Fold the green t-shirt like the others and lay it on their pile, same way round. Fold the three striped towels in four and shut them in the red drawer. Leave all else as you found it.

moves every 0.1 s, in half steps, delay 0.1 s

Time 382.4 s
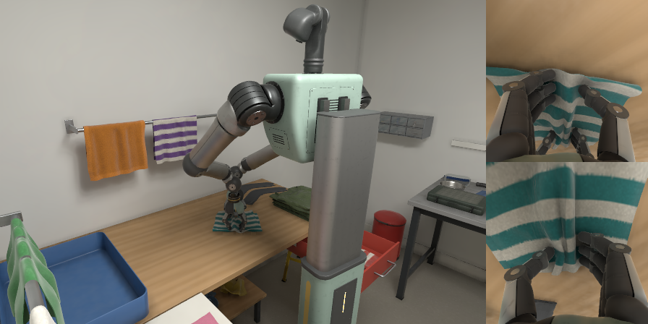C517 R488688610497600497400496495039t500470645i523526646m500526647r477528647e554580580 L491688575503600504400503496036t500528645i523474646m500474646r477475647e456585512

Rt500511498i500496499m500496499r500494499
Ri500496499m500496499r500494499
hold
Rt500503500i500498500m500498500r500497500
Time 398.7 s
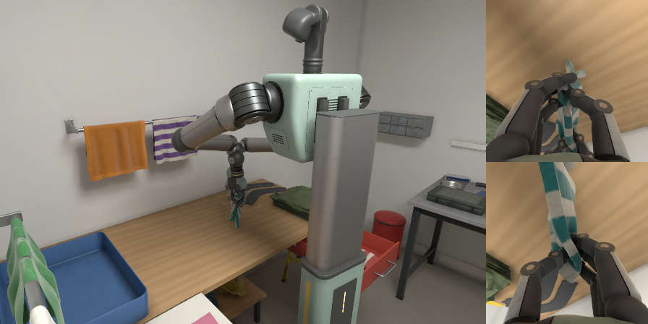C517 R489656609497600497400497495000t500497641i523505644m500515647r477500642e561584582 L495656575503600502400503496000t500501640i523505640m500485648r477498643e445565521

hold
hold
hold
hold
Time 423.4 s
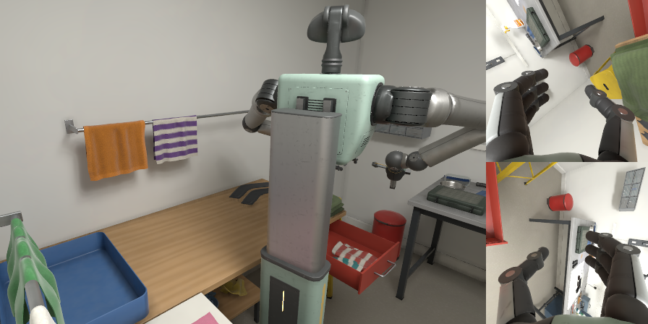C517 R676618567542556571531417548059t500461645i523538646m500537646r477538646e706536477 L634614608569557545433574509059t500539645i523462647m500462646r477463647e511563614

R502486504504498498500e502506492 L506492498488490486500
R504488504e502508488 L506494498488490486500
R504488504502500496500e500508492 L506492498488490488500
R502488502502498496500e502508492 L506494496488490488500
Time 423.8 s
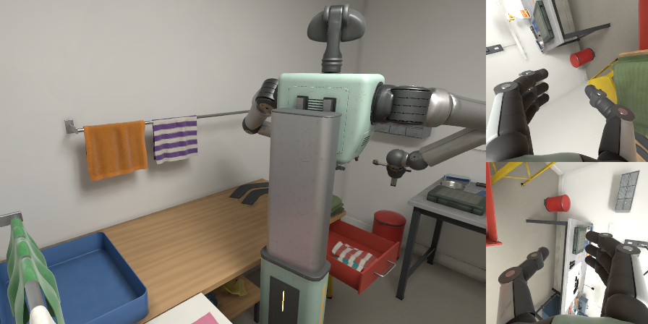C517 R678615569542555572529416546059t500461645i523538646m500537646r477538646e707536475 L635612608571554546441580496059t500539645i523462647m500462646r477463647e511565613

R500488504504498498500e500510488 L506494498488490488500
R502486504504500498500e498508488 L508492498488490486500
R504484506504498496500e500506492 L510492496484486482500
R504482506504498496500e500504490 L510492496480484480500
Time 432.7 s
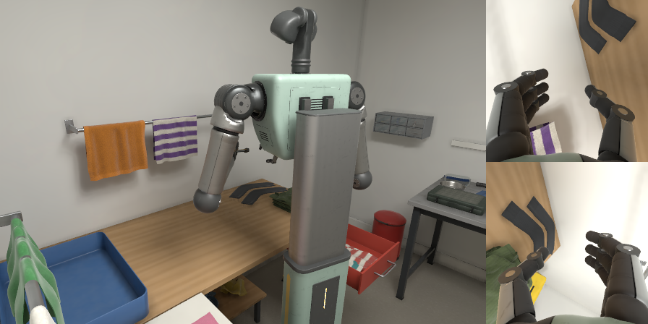C517 R527610637450550571471413541059t500461645i523538646m500537646r477538646e623609542 L477610616489550586506587450059t500539645i523462647m500462646r477463647e470609481

B503504562
B503503558
B503503553
B503503548
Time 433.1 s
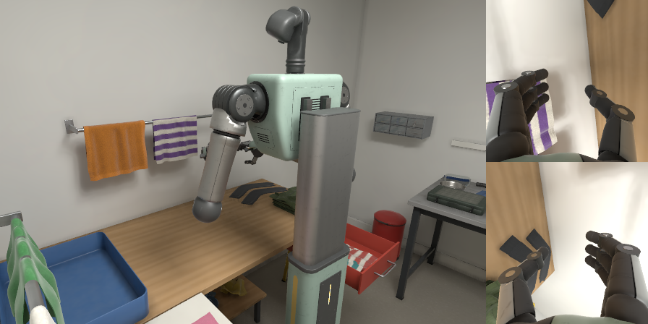C517 R499610629437550560464413535059t500461645i523538646m500537646r477538646e611609554 L454610599473550582516587452059t500539645i523462647m500462646r477463647e472609465

B502503541
B501503535
B501502528
B501501521
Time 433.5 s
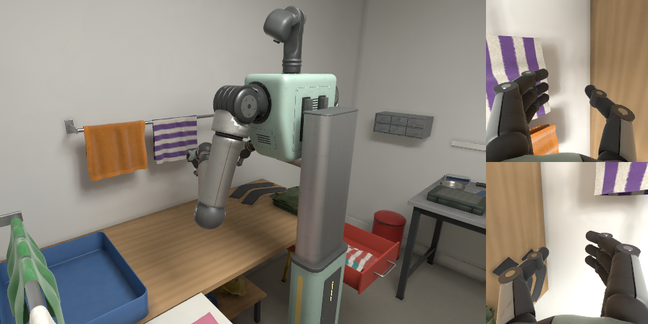C517 R480610622430550551460413530059t500461645i523538646m500537646r477538646e601609561 L439610586462550578522587455059t500539645i523462647m500462646r477463647e476609455

B501501515
B501501508
hold
hold
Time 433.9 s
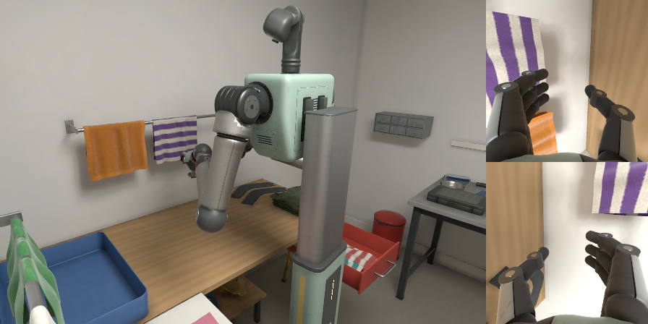C517 R474610618428550548458413528059t500461645i523538646m500537646r477538646e597609564 L435610580458550576524587456059t500539645i523462647m500462646r477463647e477609451

hold
hold
R498500496504500506500 L498500496506500504500
R492504492510500514500 L492504494514500508500
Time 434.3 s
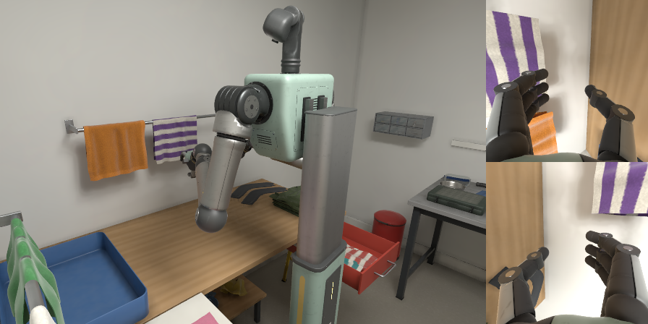C517 R474610618427549548459413528059t500461645i523538646m500537646r477538646e597609564 L435610580458549576524587457059t500539645i523462647m500462646r477463647e477609452

R490506490512500518500 L490506492518500512500
R488504490514502520500 L490506492522500514500
R486506488516502524500 L490506492526500514500
R484508488518502526500 L486508492526500516500
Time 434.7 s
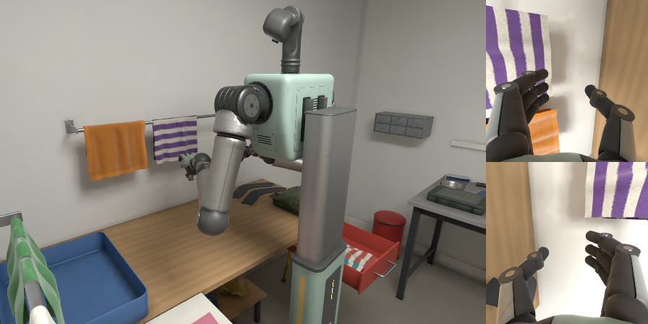C517 R471611616422534553472406519059t500461645i523538646m500537646r477538646e600609560 L432611579455534583516594470059t500539645i523462647m500462646r477463647e479608446

R484508486518500528500 L484508490528498518500
R484508486520500530500 L484508492530498518500
R482510486520502532500 L484510492532500518500
R480510488520502532500 L482510492534500520500
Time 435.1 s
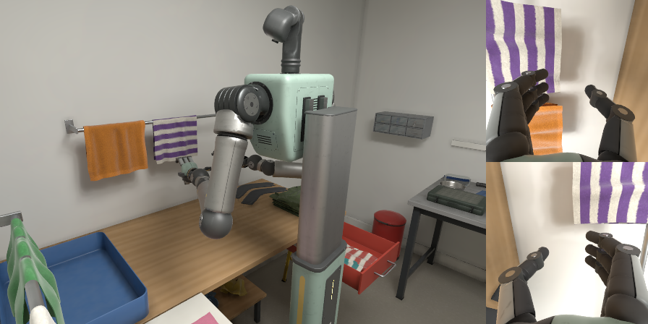C517 R467613614418509556492400505059t500461645i523538646m500537646r477538646e600609555 L428613578451509587504600492059t500539645i523462647m500462646r477463647e482607441

R478508486522502532500 L482510490534500520500
R480508486522502532500 L482508492532500520500
R480508488520502530500 L482508492532498520500
R480506488520500530500 L484508492532498518500
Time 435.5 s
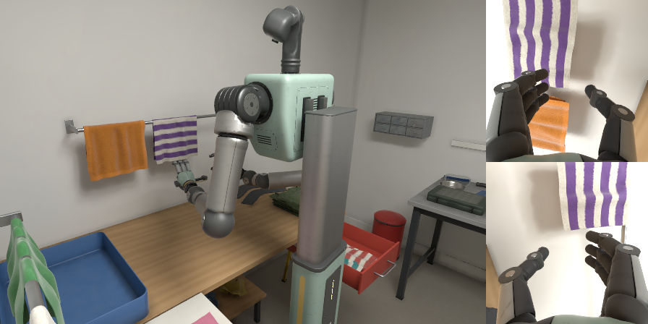C517 R462615611420481557516402488059t500461645i523538646m500537646r477538646e593611552 L423615576452481586490598517059t500539645i523462647m500462646r477463647e483608443

R482508488520500530500 L484508494530500518500
R484506488518502526500 L484506494526500518500
R484504490516502524500 L486504494524500516500
R486504490514500522500 L488504494522500514500
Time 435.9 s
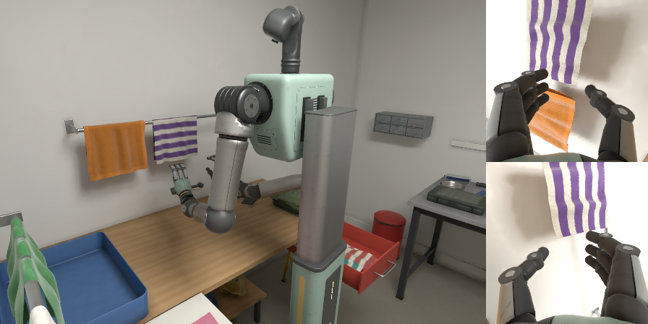C517 R457616609427456553535410474059t500461645i523538646m500537646r477538646e581612551 L419616575456457578478590537059t500539645i523462647m500462646r477463647e483610452

R490504492512500518500 L492504496520500512500
R492502494510500516500 L494502498516500510500
R496500496506500510500 L498500498510500506500
hold
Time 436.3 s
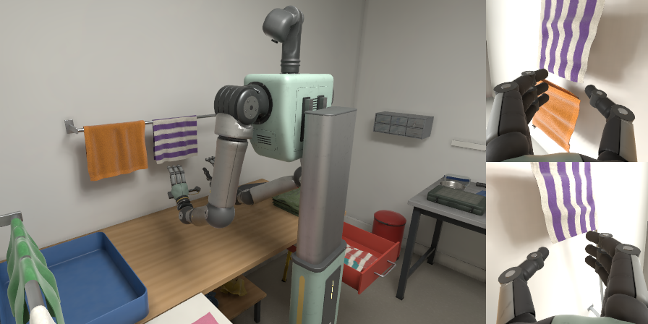C517 R455617608434443548546418466059t500461645i523538646m500537646r477538646e569612551 L417617574460443572472582549059t500539645i523462647m500462646r477463647e483611463

L502498498
hold
hold
hold
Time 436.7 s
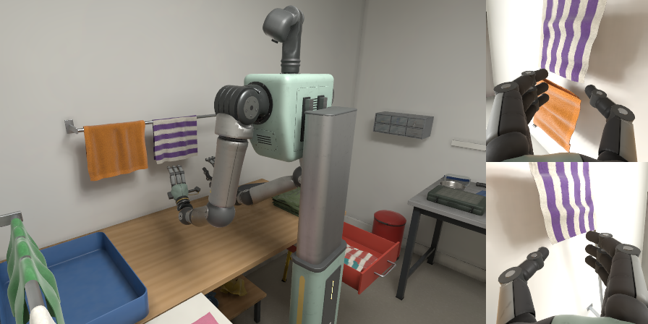C517 R455617607434442548547418466059t500461645i523538646m500537646r477538646e568612551 L417617574460442571471582550059t500539645i523462647m500462646r477463647e483611464

hold
R500498502 L502498502
L502498500
hold
hold
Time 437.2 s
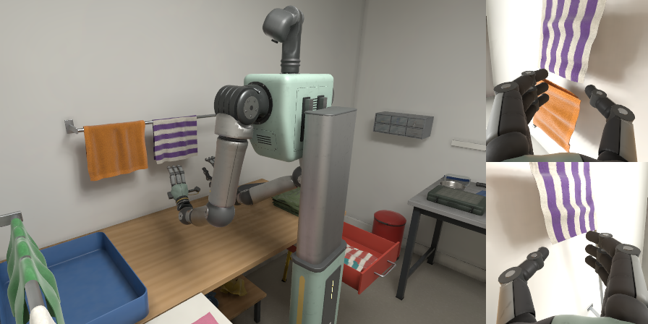C517 R454617608434443548546418466059t500461645i523538646m500537646r477538646e568612551 L417617574460442571471582550059t500539645i523462647m500462646r477463647e483611464

R496496506 L496496506
R490494512 L488494514
R484492520502500502500 L482494520502500500500
R480492524 L478494522
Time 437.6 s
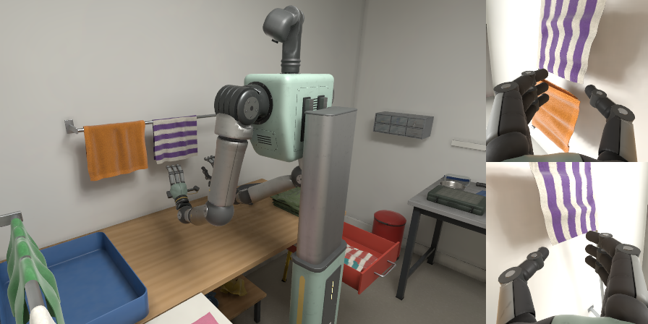C517 R453616610434442548547418466059t500461645i523538646m500537646r477538646e566612552 L415617576460442571471582550059t500539645i523462647m500462646r477463647e482611466

R478492526 L476492524502500502500
R476492526500500502500 L474490524
R476488526502500504500 L472490526
R474488528 L472490528502500500500
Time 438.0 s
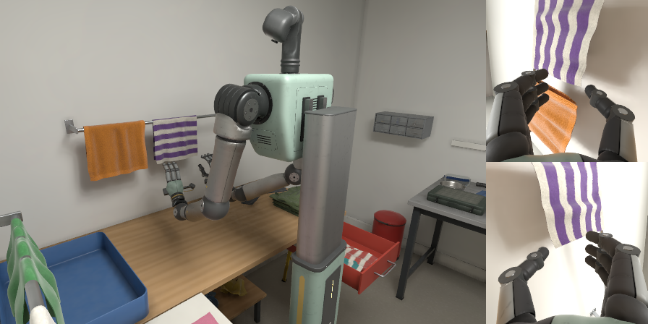C517 R447615616435441548548419465059t500461645i523538646m500537646r477538646e560611556 L409615582460441570471581551059t500539645i523462647m500462646r477463647e478610473

R474490528 L472490526502500502500
R476490528500500502500 L474490526502500502500
R478490526502500502500 L476492524
R480490522 L478492522502500500500
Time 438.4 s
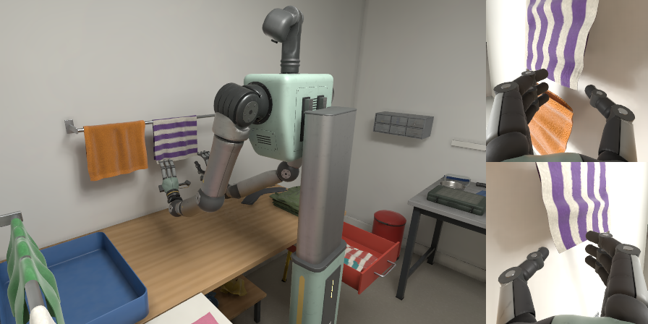C517 R442613622436439547549421464059t500461645i523538646m500537646r477538646e552608560 L403614588461439569470579553059t500539645i523462647m500462646r477463647e473607482

R482492518 L482492518
R488494514500500502500 L486492514
R494494508 L494496506
hold
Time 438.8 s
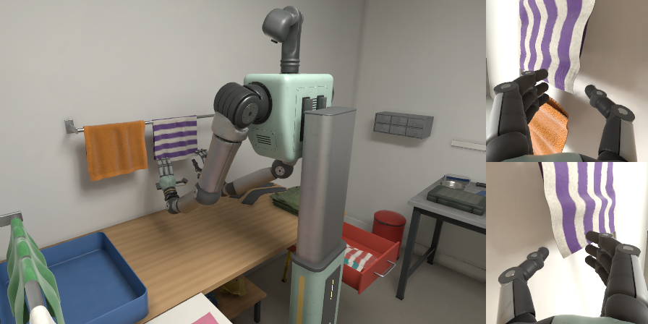C517 R438612626437438546550421464059t500461645i523538646m500537646r477538646e546606563 L399612592461439569470579554059t500539645i523462647m500462646r477463647e470604489

L502498498
hold
hold
hold
R502484500 L500486506500500502500
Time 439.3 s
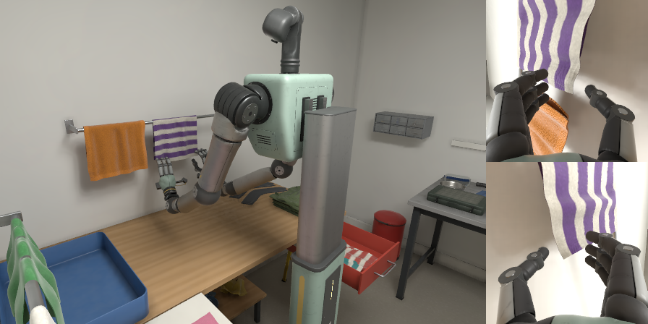C517 R438611626437438546550421464059t500461645i523538646m500537646r477538646e546606564 L399612592461439569470579553059t500539645i523462647m500462646r477463647e470604489

R500472500 L500474510
R502470500 L500470506
R502474498 L502474500
R502476498 L504476500
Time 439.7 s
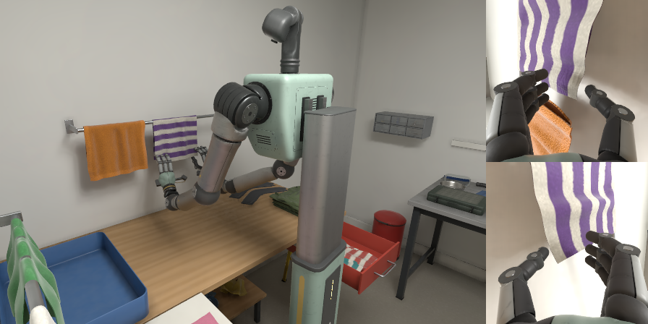C517 R437607627437438546550421464059t500461645i523538646m500537646r477538646e548607564 L399608594461438569469579553059t500539645i523462647m500462646r477463647e469604489

R502476498 L502476500
R502476500 L502474500
R502478500 L502478500
R502486500 L502486498
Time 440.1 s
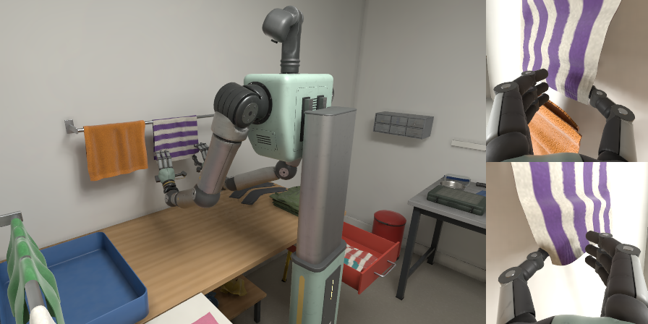C517 R437602627436438546550421464059t500461645i523538646m500537646r477538646e550608564 L399604594461438569469579553059t500539645i523462647m500462646r477463647e469605486

R502494500
hold
hold
hold
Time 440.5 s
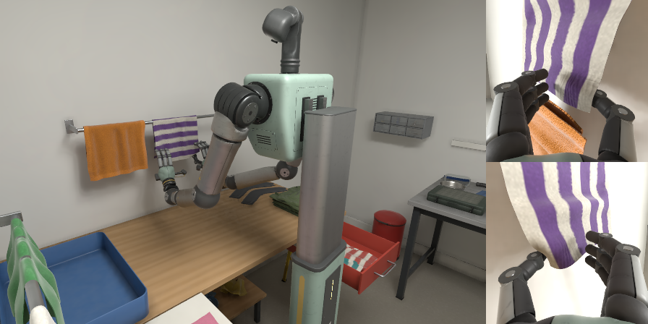C517 R437601627436438546550421464059t500461645i523538646m500537646r477538646e551608564 L399602594461438569469579553059t500539645i523462647m500462646r477463647e469605485

hold
hold
hold
hold
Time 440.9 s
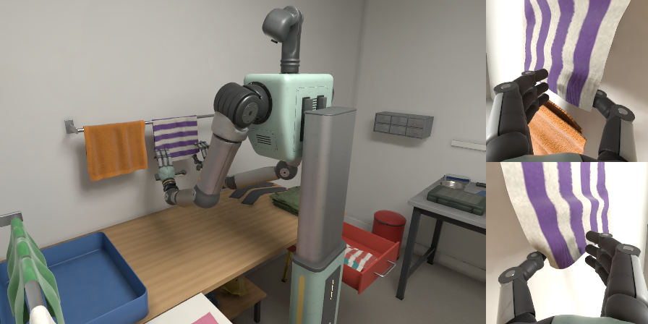C517 R437601627436438546550421464059t500461645i523538646m500537646r477538646e551608564 L399602594461438569469579553059t500539645i523462647m500462646r477463647e469605485

hold
hold
hold
R504512496
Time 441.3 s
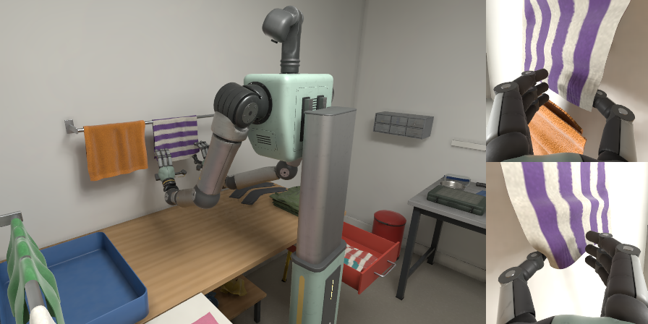C517 R437601627436438546550421464059t500461645i523538646m500537646r477538646e551608564 L398602594461438569469579553059t500539645i523462647m500462646r477463647e469605485

R506526496
R504532498
R500532500
R496524504
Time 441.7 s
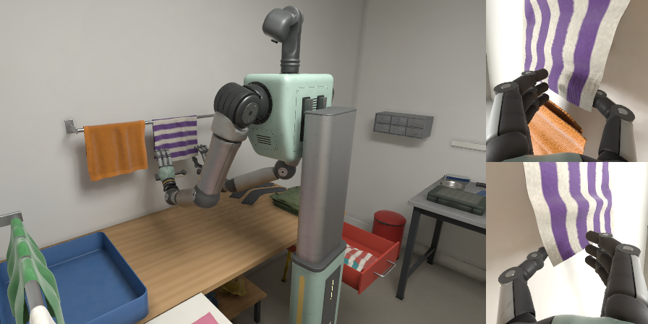C517 R438607627436438546550421464059t500461645i523538646m500537646r477538646e549607563 L399602594461438569469579553059t500539645i523462647m500462646r477463647e469605485

R494512508
R496496508
R498486506
R500478504
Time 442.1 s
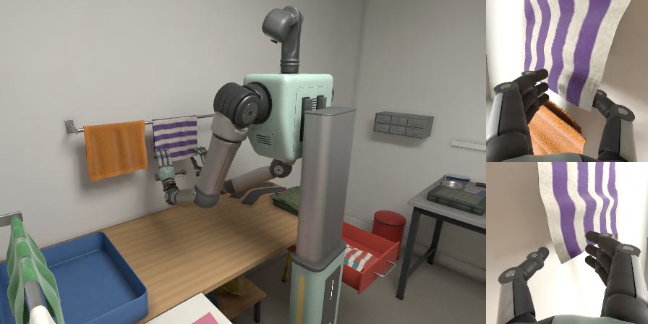C517 R436609628437438546550421464059t500461645i523538646m500537646r477538646e545605565 L398602594461438569469579553059t500539645i523462647m500462646r477463647e469605485

R502474500
R504472498
R504474496
R504476496
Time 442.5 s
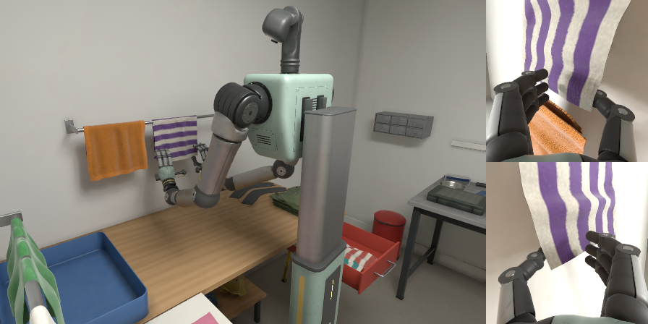C517 R436603628436438546550421464059t500461645i523538646m500537646r477538646e548606565 L399602594461438569469579553059t500539645i523462647m500462646r477463647e469605485

R504482496
R504488498
hold
hold
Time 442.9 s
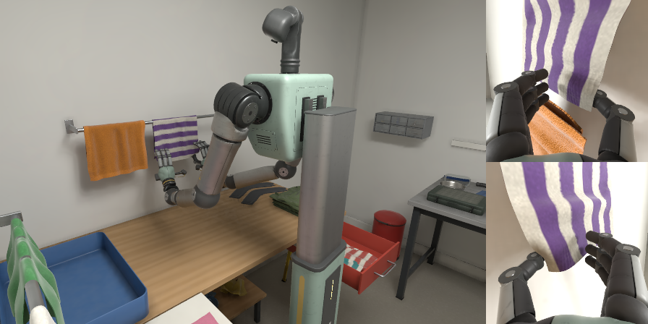C517 R436601628436438546550421464059t500461645i523538646m500537646r477538646e550607565 L399602594461438569469579553059t500539645i523462647m500462646r477463647e469605485

hold
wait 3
R502500500t500502500i500498500m500498500r500498500 L502500500t500498500i500502500m500502500r500502500
R500502500t500503500m500499500r500499500 L500502502t500497499m500501500
R500504502t500513498i500494499m500494499r500494499 L500502502t500487497i500507499m500506499r500507499
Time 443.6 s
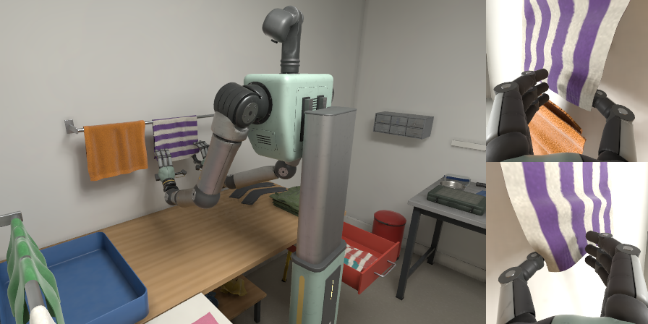C517 R436601628436438546550421464058t500461645i523537646m500537646r477537646e550607565 L398602594461438569469579553058t500538645i523463647m500463646r477463647e469605485

R500504502t500502500i500498500m500498500r500498500 L500502502t500497500i500502500m500502500r500503500
R500502500t500504500i500495500m500495500r500495500 L500502502t500496500i500505500m500505500r500505500
R498502500t500503501i500494501m500495501r500495501 L500502502t500497501i500506500m500505500r500506500
R498502502i500491501m500491501r500491501 L500502502i500509500m500509500r500505500
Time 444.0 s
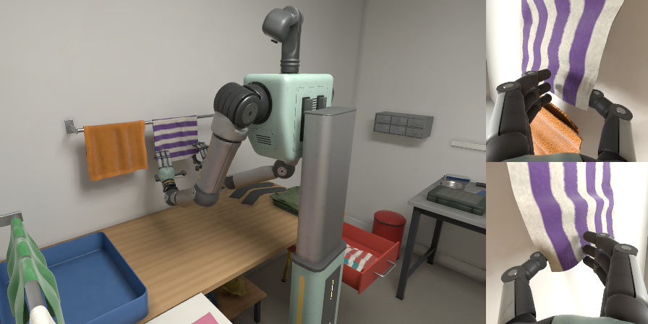C517 R435602629437438546550421464048t500467644i523533646m500533646r477533646e548607565 L398604595461438569469579553048t500533644i523467646m500467646r477468646e469605487

R500502502t500505500i500490500m500490500r500489500 L500502502t500495500i500505500m500510500r500506500
R500502500t500507500i500495500m500490500r500489500 L500502502t500493500i500506500m500511500r500507500
R500504500i500494500m500495500r500494500 L502502504i500505500m500509500
R500502502t500508500i500495500m500495500r500495500 L502502502t500492500i500508500m500504500r500507500
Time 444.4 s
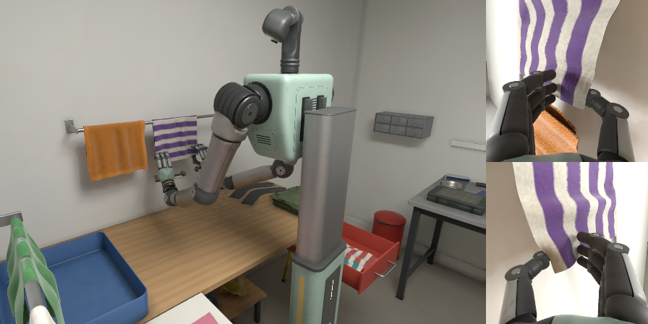C517 R435603629436438546550421464032t500473645i523524647m500522647r477522647e547606565 L397604596461438569469579553031t500527645i523475646m500478646r477475646e468604488

R500502502t500509500i500493500m500495500r500495500 L500502502t500491500i500510500m500504500
R498502500t500511500i500494500m500495500r500494500 L500502502t500489500i500510500m500504500r500507500
R498504500t500505500i500494500m500495500r500494500 L500502502t500496500i500505500
R500502502t500505500i500494500m500495500r500494500 L500504502t500496500i500505500m500504500r500505500
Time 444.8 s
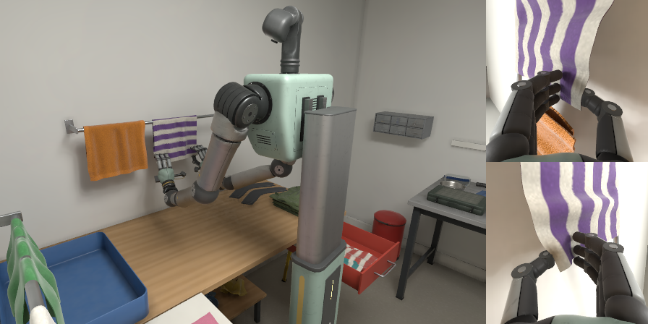C517 R434604630436438546550421464017t500482645i523517647m500517647r477516647e545605566 L397606597461438569469579553017t500517645i523485647m500483646r477482647e468603490

R500502502t500505500i500494500m500495500r500494500 L500502502t500496500i500505500m500504500r500505500
Ri500494500m500495500r500494500 Lm500504500r500505500
Rt500505500i500494500m500495500r500494500 Lt500496500i500505500m500504500r500505500
Rt500505500i500494500m500495500r500494500 Lt500496500i500505500m500504500r500505500
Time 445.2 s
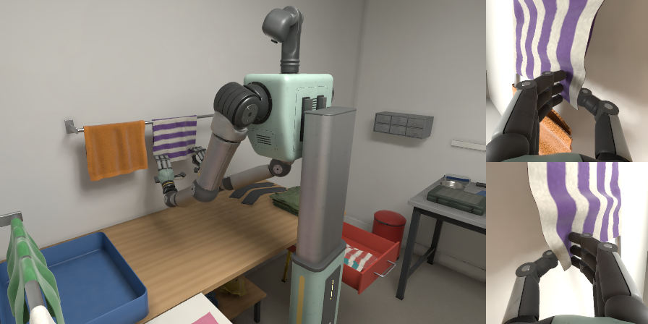C517 R433605630437438546550421464007t500487645i523510647m500512647r477510647e544605566 L397606597461438569469579553009t500514645i523490647m500487646r477488647e468603492

Rt500505500i500494500m500494500r500494500 Lt500496500i500505500m500504500r500505500
Rt500505500i500494499m500494499r500494499 Lt500496500i500505500m500504500r500505500
Rt500505500i500494499m500493499r500494499 Lt500496500i500505500m500504500r500505500
Rt500506500m500492499 Lt500496500i500505500m500504500r500505500
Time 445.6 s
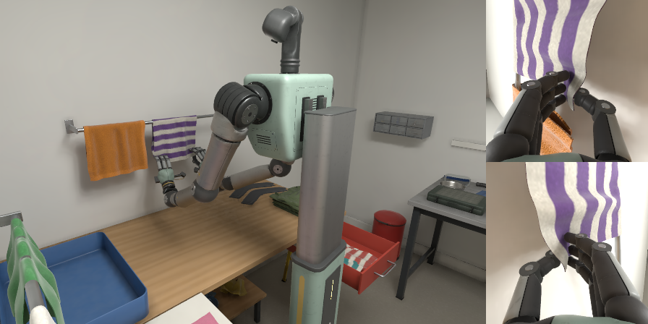C517 R434605630437438546550421464001t500491645i523504647m500509648r477503647e544605566 L397606597461438569469579553001t500510645i523495647m500491646r477493647e468603492

Rt500504499i500497500m500497499r500498500 Lt500495500m500505500r500505500
R504498498t500514494i500494498m500490496r500494498 L504496498t500494500m500506500r500505500
Rt500524486i500489495m500483492r500489495 Lt500493499m500507499
Rt500531480i500486492m500479490r500485492 Lt500487494i500506497m500509496r500506497
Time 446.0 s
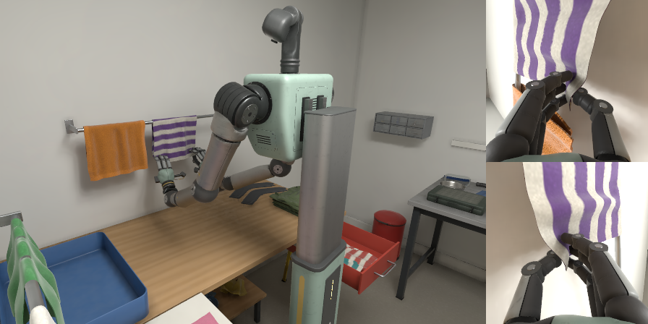C517 R434605630436438546550421464000t500493646i523499646m500510649r477498646e544605566 L397606597461438569469579554000t500509647i523499647m500491649r477498647e468603491

Rt500529481 Lt500476486i500511494m500516492r500511494
Ri500494496m500476489r500494496 Lt500469480i500515492m500521490r500515492
Rt500523484i500498499r500499499 L502498498i500511494
Lr500506497
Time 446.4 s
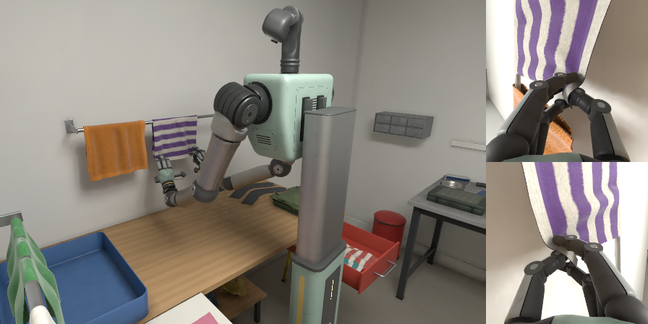C517 R434605630436438546550421464000t500500643i523488640m500515650r477486639e544605566 L397606597461438569469579553000t500503644i523509642m500487649r477510641e468603491

R506494494 L506496492t500476484i500504498m500526489
R514492488498500498500 L512492486498498498500
R522490482498500496500 L518488480496498498500m500527488
R526488476498500494500 L524484474496500498500
